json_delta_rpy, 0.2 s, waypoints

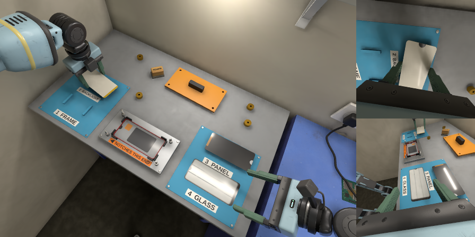R 460 -10 105, -22 79 -57, 97 26 -1, 88. L 406 612 30, 1 0 -100, 99 12 1, 67. Base. Camera 276 80 624, 35 30 -89, 70 -71 4

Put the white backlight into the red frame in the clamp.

{"right": {"position": {"x": -0.1, "y": -0.1, "z": 0.2}}, "left": {"position": {"x": -2.4, "y": -12.4, "z": 26.7}, "rotation": {"roll": 0.0, "pitch": 0.0, "yaw": 0.3}, "grip": 0.56}, "base": {"forward": -0.1, "left": 0.0, "turn_left": 0.0}}
